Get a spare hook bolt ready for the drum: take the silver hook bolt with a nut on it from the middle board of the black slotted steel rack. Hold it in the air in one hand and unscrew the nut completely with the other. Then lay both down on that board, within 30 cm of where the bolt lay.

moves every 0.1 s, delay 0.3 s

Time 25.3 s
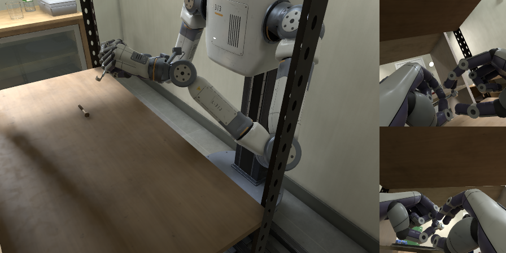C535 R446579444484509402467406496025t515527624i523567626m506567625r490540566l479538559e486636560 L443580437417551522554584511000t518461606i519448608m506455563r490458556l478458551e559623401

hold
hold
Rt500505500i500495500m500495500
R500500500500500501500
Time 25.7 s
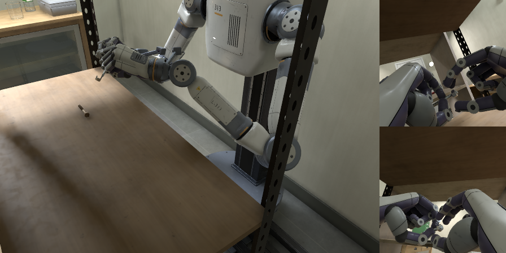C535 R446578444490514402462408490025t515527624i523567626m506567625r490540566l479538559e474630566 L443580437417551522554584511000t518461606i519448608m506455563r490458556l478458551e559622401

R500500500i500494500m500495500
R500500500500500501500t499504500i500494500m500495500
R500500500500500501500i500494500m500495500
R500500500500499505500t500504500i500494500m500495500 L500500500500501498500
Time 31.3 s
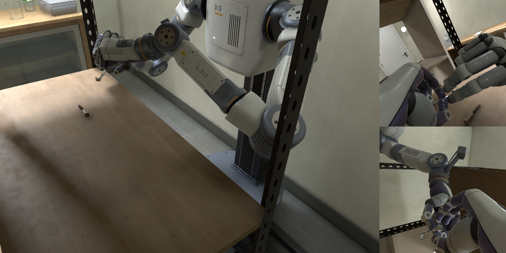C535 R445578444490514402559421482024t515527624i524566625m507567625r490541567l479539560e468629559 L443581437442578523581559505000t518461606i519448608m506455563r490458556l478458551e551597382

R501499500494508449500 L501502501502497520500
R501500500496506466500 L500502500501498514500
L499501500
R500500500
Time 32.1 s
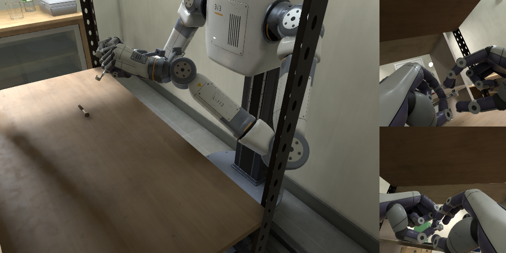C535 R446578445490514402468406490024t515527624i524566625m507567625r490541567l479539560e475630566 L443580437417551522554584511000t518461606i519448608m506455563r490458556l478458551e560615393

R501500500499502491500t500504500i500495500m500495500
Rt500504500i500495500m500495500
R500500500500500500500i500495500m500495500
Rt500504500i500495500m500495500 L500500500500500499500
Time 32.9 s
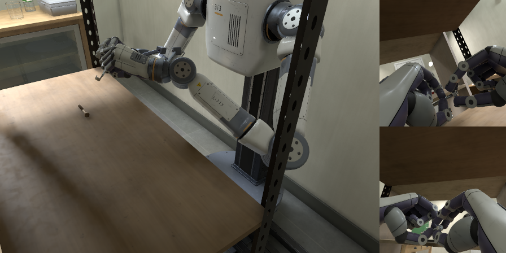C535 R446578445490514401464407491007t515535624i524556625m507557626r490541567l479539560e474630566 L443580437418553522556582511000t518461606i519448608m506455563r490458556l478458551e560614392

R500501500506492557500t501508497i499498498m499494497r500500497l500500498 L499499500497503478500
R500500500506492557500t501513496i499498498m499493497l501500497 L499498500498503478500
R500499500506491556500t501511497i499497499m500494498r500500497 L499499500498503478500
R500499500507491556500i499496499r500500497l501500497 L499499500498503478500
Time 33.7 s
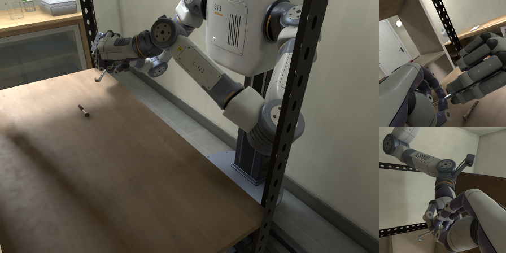C535 R446578444490514402589457485002t515537624i524553625m506555625r490540561l480539555e458622557 L444581437459588523591542501000t518461606i519448608m506455563r490458556l478458551e544585379

R500499500507492555500t500510497r500501497l500501498 L499499500497503479500
R501499500507492556500 L498500500497503479500
R501500500507492556500 L498500500497503479500
R501500500507492555500t500509497r499501499l500501499 L498500501498503479500
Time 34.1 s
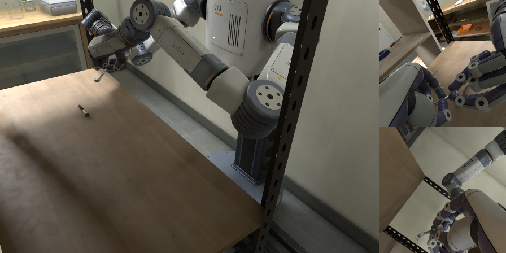C535 R446578445489513401595531494002t515537624i524553625m506555625r491540558l479539553e444608556 L444581437487597522599514496000t518461606i519448608m506455563r490458556l478458551e534575381

R500499500507492555500 L498500501498503479500
R500499500507492556500 L498500500497503478500
R500500500506492555500r500501499l500501499 L499500500497503479500
R501500500506492556500 L499501501497503479500e477475519
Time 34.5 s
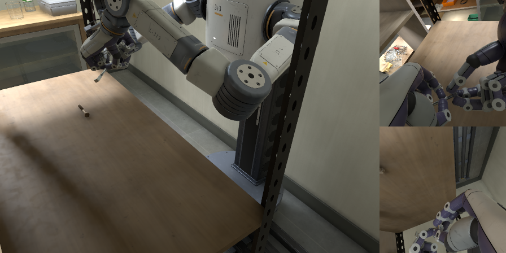C535 R446578445490514402547588507002t515537624i524553625m506555625r490542557l479541552e435595554 L445582437516597519599485492000t518461606i519448608m506455563r490458556l478458551e525567386

R501500501505494545500 L499501501498502483500
R501499500503497524500
R500500500
Rt499507497i499496498m500496498r500501500
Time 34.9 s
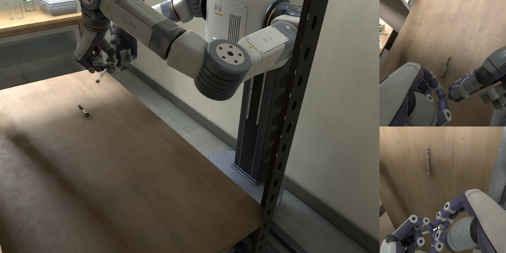C535 R446578445490514401477596516002t515537624i524553625m506555625r490542556l478542551e432587552 L445581437542589515591459489000t518461606i519448608m506455563r490458556l478458551e516558393

Rt499505499i499497499m500497499
Rt500504499i499498499m500498499
Rt500502500i500499500m500499500r500499500
Rt501499500i500501500m500501500
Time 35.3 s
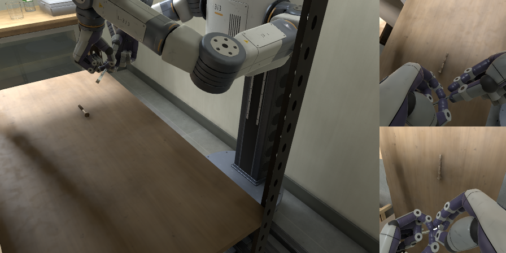C535 R446578445490514402471594517003t515537624i524553625m506555625r490543556l478542551e431586552 L445582437544589514590457489000t518461606i519448608m506455563r490458556l478458551e515558394

R500500500500500499500t501497500i500503500m500503500
Rt500495500i500505500m500505500
R500500500500500498500t500491500i500512500m500511499r500499504l501498502
R500500500499501495500t500494500i500513500m500510499l501498505 L500500500500500502500
R500500499498503479500i500507500m500505500r500499507l500499504 L500499500501499508500
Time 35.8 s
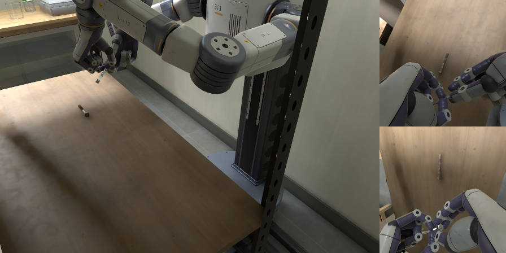C535 R446578445490514402471594517009t515534624i524557625m506559626r490542556l478542551e431586552 L445582437544589514590457489000t518461606i519448608m506455563r490458556l478458551e515558394

R500500499496506461500i500501500l500499503e506516502 L501499499502497516500
R500500500494507449500r500499505l500500503 L502499499502497520500
R500500500494508445500m500499500r500500502l500500503 L502500499502497521500
R500500500494508445500r500500502l500500503 L502499500502497521500e526515481
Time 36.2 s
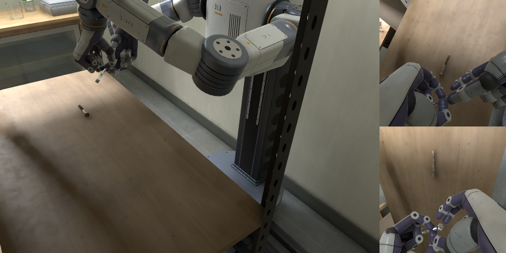C535 R446578445490514402497599515025t515528624i524567625m506567625r490541563l478539555e432589552 L445581437535592516594466490000t518461606i519448608m506455563r490458556l478458551e518560390

R500500500494507445500 L501500500503497521500
R500501500493507445500 L502500500503497521500
R500500500493508445500 L502500500503497522500
R500501500494508446500 L502499500503497522500
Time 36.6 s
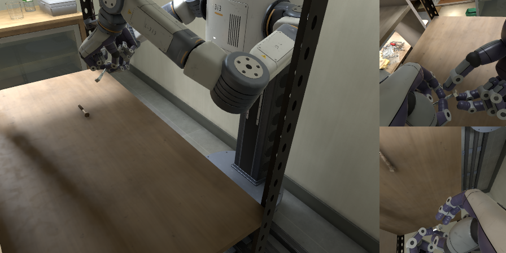C535 R446578445490515402566575504024t515527624i524567625m506566625r490540566l478539559e437598554 L444582437507598519600494494000t518461606i519448608m506455563r490458556l478458551e528566383

R500500500494508446500 L501500500502497521500
R500501499494508446500 L501501499502497521500
R500501499493508445500e538538501 L501501500503497521500
R501501500493508445500 L502501500503497521500
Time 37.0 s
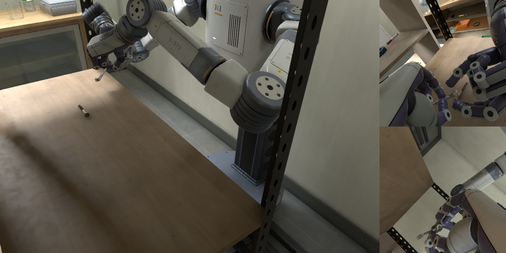C535 R446578445490515402598520493024t515527624i524567625m506566625r490540566l478539559e444608556 L444581437481596522598520497000t518461606i519448608m506455563r490458556l478458551e536573379

R501501500493508446500 L502500500503497521500
R501500500494508446500 L502500500502497522500
R501501499494508445500e544526503 L502501500502497522500
R501500500494508446500 L502502500502497521500
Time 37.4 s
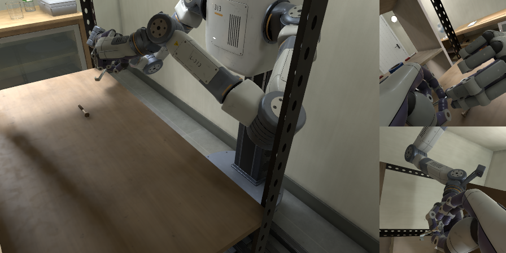C535 R446578445490514402584448484024t515527624i524567625m506566625r490540566l478539559e457621557 L443581437455586523589546502000t518461606i519448608m506455563r490458556l478458551e545583378

R501500500494508447500 L501501500503497521500
R501500500494508446500 L500501500503497521500
R501500500494508449500 L500502501502497520500
R501500500496506466500 L500502500501498514500
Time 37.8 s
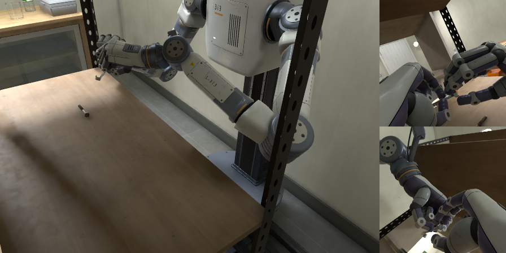C535 R445578445490515402526405483024t515527624i524567625m506566625r490540566l478539559e473631559 L443580437431569523572569507000t518461606i519448608m506455563r490458556l478458551e554596381

R501500500 L500501500
hold
hold
hold
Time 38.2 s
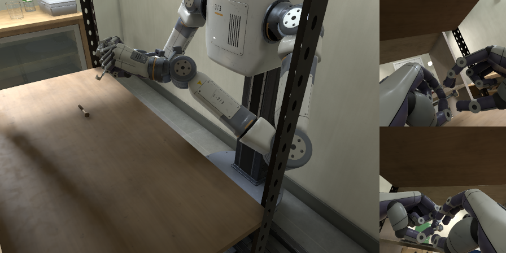C535 R446578445490514402468406489024t515527624i524567625m506566625r490540566l478539559e475630566 L443580437417551522554584511000t518461606i519448608m506455563r490458556l478458551e560612390

Rt500504500i500496500m500495500
hold
R500500500500500501500t500504500i500495500m500495500
Rt500504500i500495500m500495500 L500500500500500499500
R500500500500500501500i500495500m500495500
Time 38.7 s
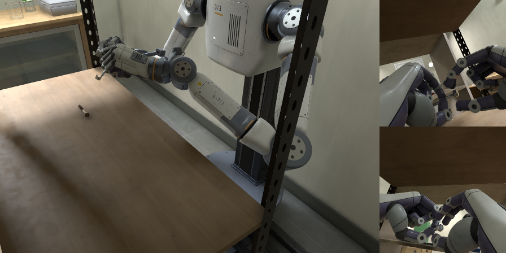C535 R446578445490514402468406490020t515529624i524564625m506564625r490540566l478539559e474630567 L443580437417551522554584511000t518461606i519448608m506455563r490458556l478458551e560613391

R500500500500499505500t500504500i500495500m500495500 L500500500500500498500
R500500500502497522500t500504500i500495500m500495500 L499500500499501492500
R500500500504494540500t500502500i500495500m500499500 L499499500498502485500
R500500500506493551500t500499500i500495500 L499499500498503480500
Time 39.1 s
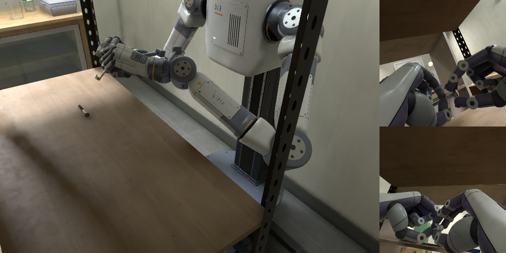C535 R446578445490514402471405489008t515534624i524558625m506557626r490540566l478539559e475631566 L443580437417552522555583511000t518461606i519448608m506455563r490458556l478458551e560612390

R499501500506492555500t500504499i499499500m500497499 L499499500498503478500
R500500500506492555500t500509498i499498499m500494498r500500498l501500499 L499499500497503478500
R500500500506491555500t501513496i498497498m499493497r500500497l501500497 L499499500497503478500
R500500500507491555500i499496498 L499499500498503478500
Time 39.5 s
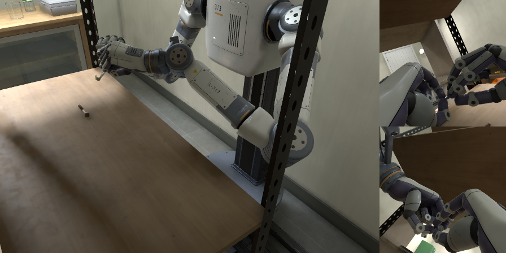C535 R446578445489514402522404484006t515534625i524553626m506556626r490540566l478539559e478633559 L443581437430567523570571508000t518461606i519448608m506455563r490458556l478458551e556602384

R500500500507492554500t500508498i499498499m500496498r500500497l501500497 L498499500498503478500e478462494
R500499501506492554500i499497499r500500497 L498499500498503479500
R500499501506492554500i499496498l500500498e462467496 L498500500497503479500
R500499501507492555500t500510496r500500497l500500498 L499500500497503479500
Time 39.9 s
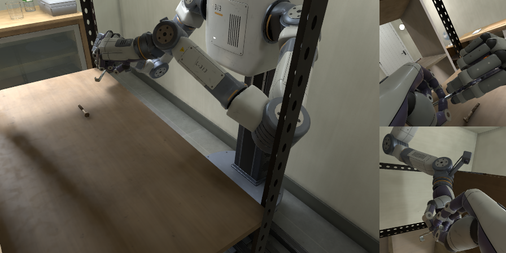C535 R446578445490514402583446484002t516537624i523553625m506554625r490540563l479539556e463626556 L443581437453585523588548503000t518461606i519448608m506455563r490458556l478458551e548586378

R500499500507492555500t500511496m499496498l500500498 L499500500497503478500
R500499501507492555500i499495498m499495498r499501497l500501498 L499499500498503478500
R501499501506492554500 L498499500498503478500
R501500501506492554500t499509497r500501498l500501499 L498500501498503479500
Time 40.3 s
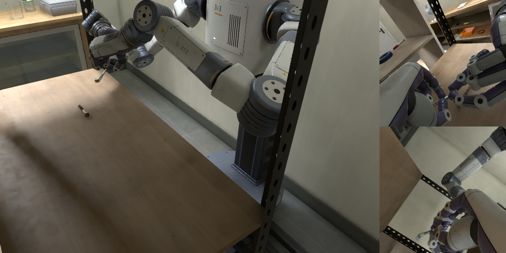C535 R446578445489514402598517492003t516537624i524554625m507554625r491540560l479539554e448613555 L444582437479595522598522498000t518461606i519448608m506455563r490458556l478458551e540574378

R500500500506492554500l500501499 L498501500497503479500
R500500500507492554500 L498501500497503479500
R501499500507493554500r499501499l500501499 L498500500497503479500
R501499501506493554500 L498500501498503479500
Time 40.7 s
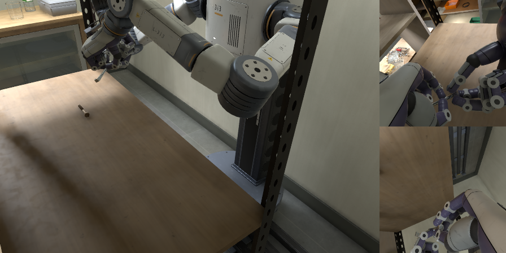C535 R446578445490513401554584506002t515537624i524554625m506554625r490541557l479541552e436597554 L445582437512597519599489493000t518461606i519448608m506455563r490458556l478458551e527564384

R501499501506493551500 L499500501498503480500
R500500501504495534500 L499501500498502487500
R500500500502498515500 L500500500499501494500
hold
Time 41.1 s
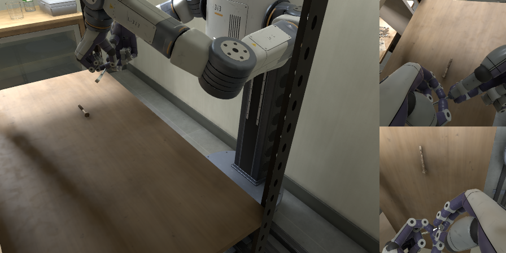C535 R446578445490514402492599515002t515537624i524554625m506554625r490542556l478542551e433590552 L445582437537592516593465490000t518461606i519448608m506455563r490458556l478458551e520559389

Rt500506498i499496499m500496498r500501499
Rr500501500
Rt500503499i499498499m500498499 L499500500
R500500500500500499500t500501500i500500499m500500501r500499500 Lt502488495i505518483
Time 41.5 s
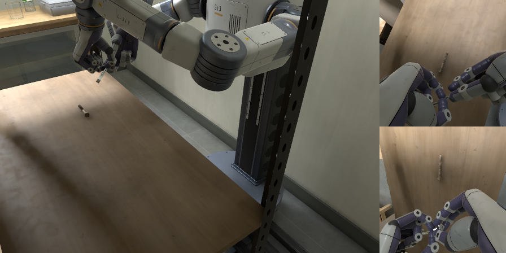C535 R446578445490514402470594517002t515537624i524553625m506554625r490542556l478542551e432587551 L445581437545588514589456489000t518461606i519448608m506455563r490458556l478458551e515556393

Rt500498500i500502500m500502500 L500500500500500501500
R501500500500500499500t500496500i500504500m500504500
R501500500499500499500t500490500i501511501m500513500r500499502l500499501
R500500500499500498500t500493500i501512500m500513499r500499504l501498505
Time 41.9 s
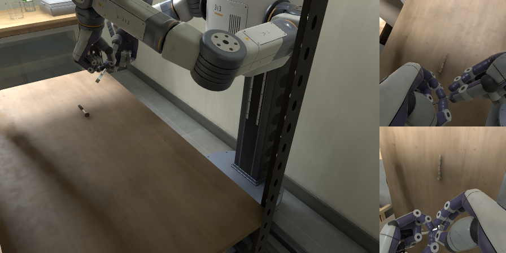C535 R446578445490515402471594517005t515536624i524555625m506555626r490542556l478542551e432587551 L445581437544588514590457489000t518461606i519448608m506455563r490458556l478458551e515556393

R499500500499502488500i500508500m500507499l500499504 L500500500500499505500
R499500500497505469500i499502500m500501500r500499506l501498504 L500500499501498512500
R500500499495507453500l501499504 L501500499502497518500
R501500499494507446500r500500504l501500504e512524504 L502499499503497521500e526513478
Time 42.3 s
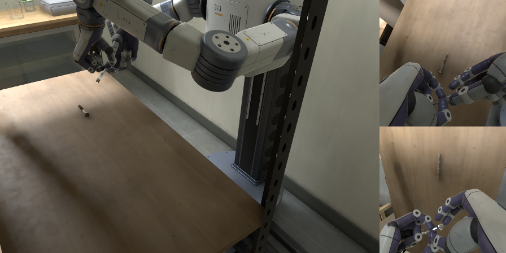C535 R446578445490514402476596516025t515528624i525567625m506568625r490541560l478540554e432587552 L445581437542589515591459489000t518461606i519448608m506455563r490458556l478458551e516557392

R500500500494507445500m500499500r500500502 L502499500503497522500
R500500500494508445500r500500502 L502499500502497522500
R500500500494508446500l500500501 L502500500502497521500
R500500500493508446500 L502500500503497521500
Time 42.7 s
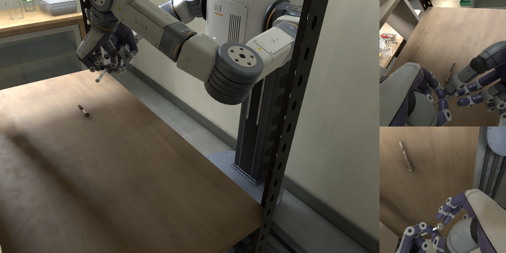C535 R446578445490515402543590509025t515527624i524566625m506567626r490540565l479539559e436595553 L445581437517597518598484492000t518461606i519448608m506455563r490458556l478458551e526562385

R500501500493508445500 L501500500503497521500
R500501500494508445500 L501500500503497521500
R500501500494507446500 L501500500502497521500
R500501500493508446500e536538501 L502501500502497521500
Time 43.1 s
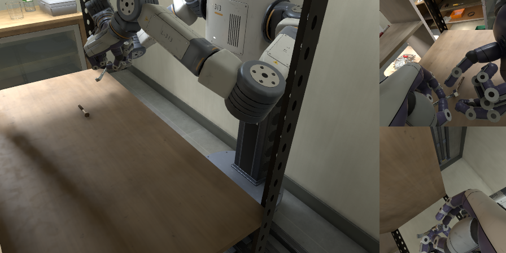C535 R446578445489514402589546497024t515527624i524566625m506566625r490540566l479539560e441603554 L444581437492597521599509496000t518461606i519448608m506455563r490458556l478458551e533567380

R501501499493508446500 L502501500503497521500
R501500499493508445500 L502501500503497521500
R501500500494508446500 L502500500502497521500
R501501500494508445500 L502501500502497522500
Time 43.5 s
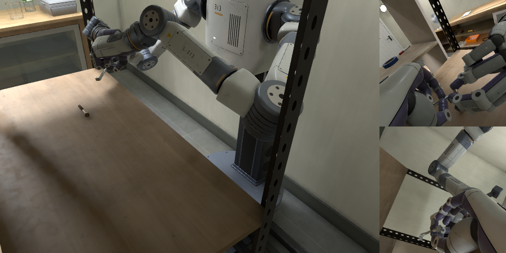C535 R446578445490515402593465485024t515527624i524566625m506566625r490540566l479539560e456621556 L444581437461589523592540501000t518461606i519448608m506455563r490458556l478458551e545579377

R501500500494508446500e544524505 L502501500502497522500
R501500499494509446500 L501502500503497522500
R501500500494509446500 L501501500503497521500
R501499500494508447500 L500501500503497521500
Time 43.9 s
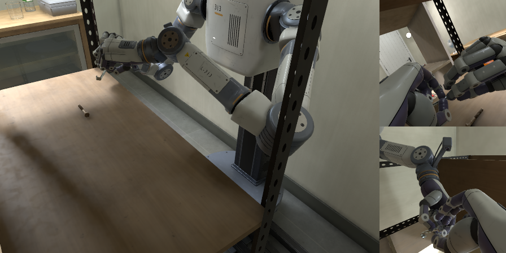C535 R446578445490515402543411483024t515527624i524566625m506566625r490540566l479539560e472631558 L443581437436574523576564506000t518461606i519448608m506455563r490458556l478458551e553593379

R501499501494507457500 L500501500502497517500
R501500500497504476500 L500502500501498510500
R500501500499502492500
hold
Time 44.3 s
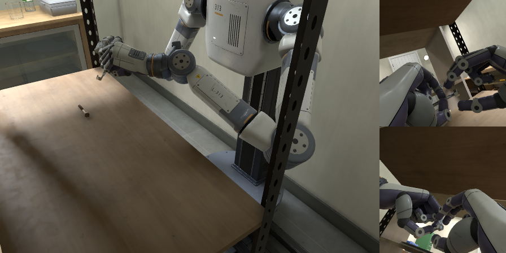C535 R446578445490514401475404489024t515527624i524566625m506566625r490540566l479539560e475631566 L443580437418553523556582511000t518461606i519448608m506455563r490458556l478458551e560609388

hold
Rt500504500i500495500m500495500
hold
R500500500500500501500t500504500i500495500m500495500
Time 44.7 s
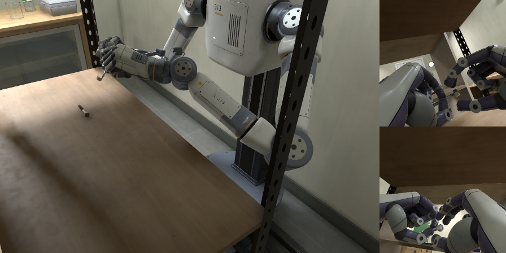C535 R446578445490514402468406490024t515527624i524566625m506566625r490540566l479539560e474630567 L443580437417550522554584511000t518461606i519448608m506455563r490458556l478458551e561612390

Rt500503500i500495500m500495500
R500500500500500502500t500503500i500495500m500495500 L500500500500500499500
R501499500501499505500t500503501i500494500m500494500 L499499500500501498500
R500500499503497520500t500504501i500494500m500494500e510508488 L499499500499501492500
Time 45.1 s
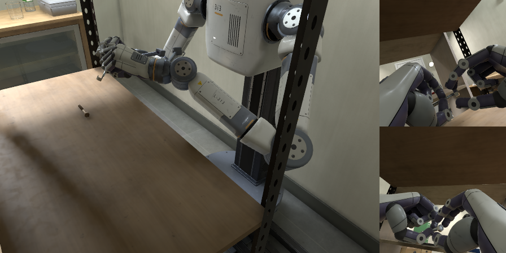C535 R446578445490514402469406490013t515532624i524560626m506560626r490540566l479539560e475630567 L443580437417551522554584511000t518461606i519448608m506455563r490458556l478458551e561612390

R500500500504494538500t500505500i500494500m500499500e511511479 L499499500498502485500
R500502500505493550500t500503499i500498500m500498499 L499499500497503480500
R500500500505492554500t501507497i499498498m500496497r500500499l500500499 L499499500497503479500
R500500500506492554500t501511496i498497497m500493496r500500497l500500497 L499499500498503478500
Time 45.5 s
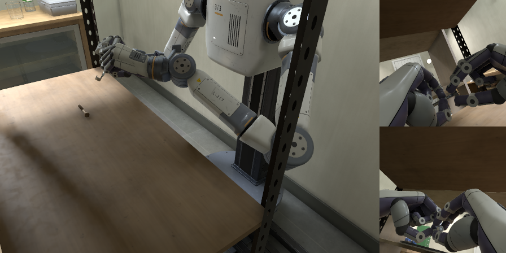C535 R446578445490515402493401486005t515535625i524553626m506556626r490540566l479539560e478633563 L443580437422559523562578510000t518461606i519448608m506455563r490458556l478458551e558605385

R500499501507491555500t501512496i499496498m500493497l501500497 L499499500498503478500
R500500501507491555500m500494498r500500497 L499499500498503478500e480457490
R500500501506491555500t501510497i499496499m500495498r500500497l501501498 L498500500497503479500
R500499500506492554500t500508498i499498499m500497499l500500498e461469495 L498500499497503479500
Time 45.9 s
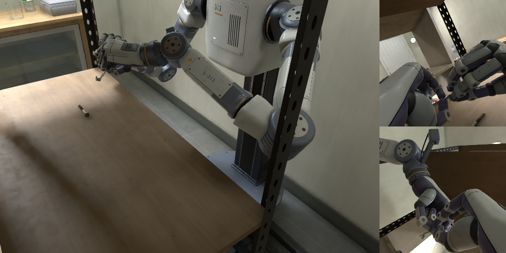C535 R446578445489514402555418483003t515536624i523553625m506554625r490540564l479539558e472631558 L443581437440576524579561505000t518461606i519448608m506455563r490458556l478458551e553592379

R501499500506492554500i499497499r500500497l500500498 L498500499498503478500
R501499501507492555500i499497499l500500498 L498499500498503478500
R500500501507492554500t500509497m500496498r500501497l500501498 L498500500498503478500
R500499501507492554500t500510496i499496498m500495497l500501498 L498500501497503479500
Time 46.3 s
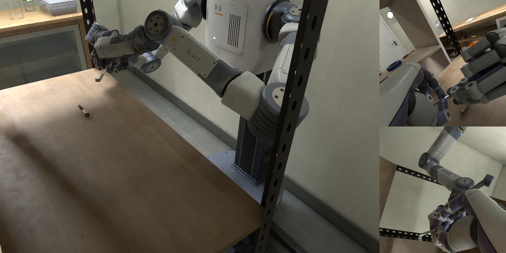C535 R446578445490513401598488488003t515536624i524553625m506554626r490540560l479540555e452617556 L444581437468592523595532500000t518461606i519448608m506455563r490458556l478458551e543574376

R500499501506492554500t500511496i499495498r500501498l500501498 L499500500497503479500
R501499501506492554500 L499500500497503479500
R501499501506492554500r500501499l500501499 L498500500498503478500t501488496
R500499501506493554500 L498501500498503479500
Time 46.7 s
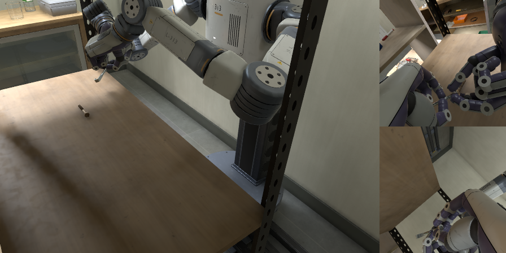C535 R446578445490514401582558500002t516537624i524553625m507554625r490541558l478541552e440603555 L444581437497598521600504495000t518461606i519448608m506455563r490458556l478458551e533565380

R500500500506493554500 L498501500497503479500
R501500500506492554500m499494497r499501499 L498501500497503479500
R501499501506493552500 L499500500498503480500
R501499501504495536500 L499500501498502486500
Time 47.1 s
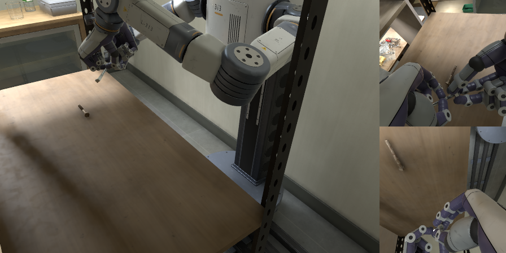C535 R446578445490514401521597511002t515537624i524553625m507555625r490541557l478542551e434592553 L445582437526595517596475491000t518461606i519448608m506455563r490458556l478458551e523558386

R501500500502498517500
hold
R501500500t500507498i499497499m500496498r500501500 L500501499
hold
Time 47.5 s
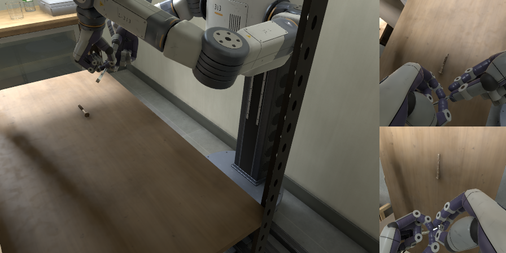C535 R446578445490514402470594516002t515537624i524553625m506555625r490542556l478542551e432587552 L445581437545588514589457489000t518461606i519448608m506455563r490458556l478458551e516554393

hold
R500500500500500499500t500505499m500496499
Rt500502500i500499500m500498500
R500500500500500499500t500499500i500501500m500501500
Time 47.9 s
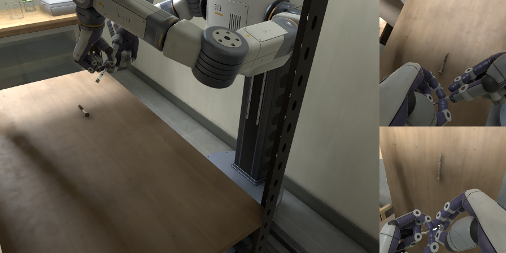C535 R446578445490514402470594517002t515537624i524553625m506555625r490543556l478542551e432587552 L445581437544589514590457489000t518461606i519448608m506455563r490458556l478458551e516554393

R500500500500500499500t500497500i500503500m500503500
R500500500500500498500t500495499i500505500m500505499
R500500500499501495500t500491500i501510499m500511499r500500503l500500502 L500500500501500502500
R500500500497503479500t500494500i499513499m500511499r500500504l501498505 L501499500501499509500
